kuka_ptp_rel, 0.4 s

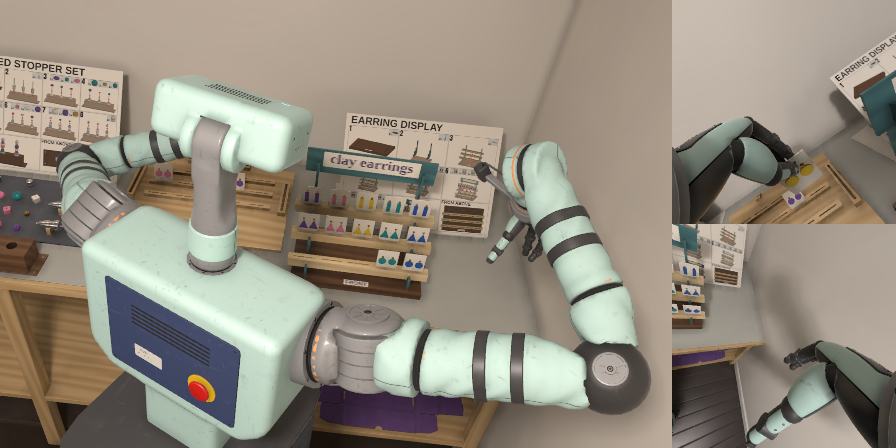R joints 77 102 -37 121 -125 128 -154, 357 -350 423, -23 13 -96, 84 -48 -26, 81, tips 13 -10 103, 18 89 104, 3 90 105. L joints 42 62 -29 120 54 -96 111, 547 279 261, 40 -12 -91, -85 -43 -31, 0, tips 13 -34 104, 18 -43 105, 3 -44 105. Torso joints 289. Base. Camera -461 -389 1089, 69 30 -65, 49 -87 11

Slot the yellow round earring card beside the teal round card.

R: PTP_REL {A1 -0.09, A2 0.05, A3 0.03, A4 0.07, A5 0.07, A6 -0.11, A7 0.09}
L: PTP_REL {A1 4.43, A2 -12.93, A3 -8.61, A4 8.93, A5 -4.22, A6 -22.10, A7 16.06}
